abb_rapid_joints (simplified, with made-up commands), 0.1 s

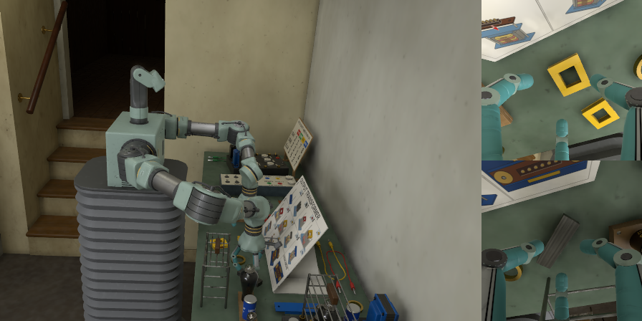R joints 95 53 -117 110 -118 80 -11, 451 -294 902, 0 0 -100, -70 -71 0, 54, tips 0 -35 146, 31 17 146, -31 17 146. L joints 89 8 -106 94 -118 89 -22, 455 -27 914, 0 0 -100, 12 -99 -1, 82, tips 0 49 147, 43 -25 147, -43 -24 147. Torso joints 418. Base. Camera 287 -1503 1779, 8 93 -36, 100 -5 8
T_ROB_R: MoveAbsJ [94.9,52.8,-116.8,109.8,-117.8,79.5,-11.0], v10, fine, tool0;
T_ROB_R: g_MoveTo 54.1;
T_ROB_R: Set_thumb [0.0,-34.8,146.3];
T_ROB_R: Set_index [30.5,17.4,146.5];
T_ROB_R: Set_middle [-30.5,17.5,146.5];
T_ROB_L: MoveAbsJ [89.1,8.1,-105.7,94.4,-118.2,88.6,-22.3], v10, fine, tool0;
T_ROB_L: g_MoveTo 82.4;
T_ROB_L: Set_thumb [0.0,49.0,146.9];
T_ROB_L: Set_index [42.8,-24.6,146.6];
T_ROB_L: Set_middle [-42.7,-24.4,146.8];
Set_torso [418.3];
Set_base [0.0,0.0,0.0];

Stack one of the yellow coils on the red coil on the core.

T_ROB_R: MoveAbsJ [94.9,52.8,-116.8,109.8,-117.8,79.5,-10.9], v10, fine, tool0;
T_ROB_R: g_MoveTo 53.9;
T_ROB_R: Set_thumb [0.0,-34.7,145.8];
T_ROB_R: Set_index [30.7,17.0,146.6];
T_ROB_R: Set_middle [-30.7,17.1,146.6];
T_ROB_L: MoveAbsJ [87.5,6.9,-106.4,92.5,-118.7,86.9,-24.5], v150, fine, tool0;
T_ROB_L: g_MoveTo 82.8;
T_ROB_L: Set_thumb [0.0,49.3,146.9];
T_ROB_L: Set_index [43.2,-24.7,146.6];
T_ROB_L: Set_middle [-43.1,-24.5,146.9];
Set_base [0.1,0.0,0.0];
